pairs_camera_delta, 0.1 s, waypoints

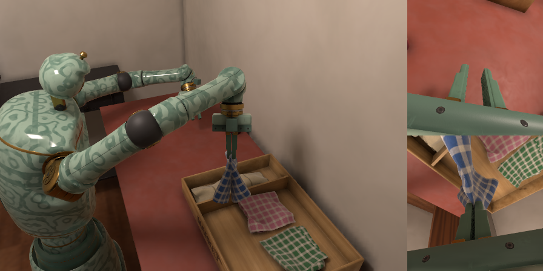R 82 56 987, 1 98 20, 100 1 -8, 2. L -34 -82 1480, 24 94 -23, -94 16 -31, 22. Base. Camera 906, -1 -80 -60

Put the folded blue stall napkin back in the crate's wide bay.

R: position x=+27 y=+15 z=-12 rotation rx=-0.3 ry=-1.5 rz=-2.7 grip=+1 | L: position x=+0 y=+0 z=+0 rotation rx=-0.2 ry=-0.2 rz=+0.2 | base forward=+0 left=+0 turn_left=+0.0
